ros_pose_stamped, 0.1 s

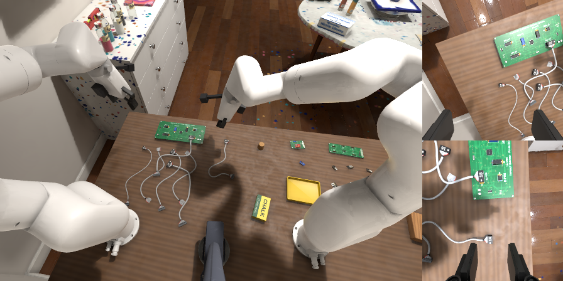R 449 -10 151, 7 22 -97, 99 -16 3, 37. L 444 353 232, 5 -13 -99, -42 -90 10, 89. Camera -89 4 796, 56 3 -83, 6 -100 0
right_pose: {position: {x: 0.4495, y: -0.0104, z: 0.1511}, orientation: {x: -0.755, y: -0.645, z: -0.098, w: 0.064}}
right_gripper: {position: 0.0373}
left_pose: {position: {x: 0.4442, y: 0.3530, z: 0.2319}, orientation: {x: 0.974, y: -0.215, z: 0.039, w: 0.060}}
left_gripper: {position: 0.0890}

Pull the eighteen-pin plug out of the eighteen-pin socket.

right_pose: {position: {x: 0.4462, y: 0.0033, z: 0.1419}, orientation: {x: -0.807, y: -0.575, z: -0.117, w: 0.067}}
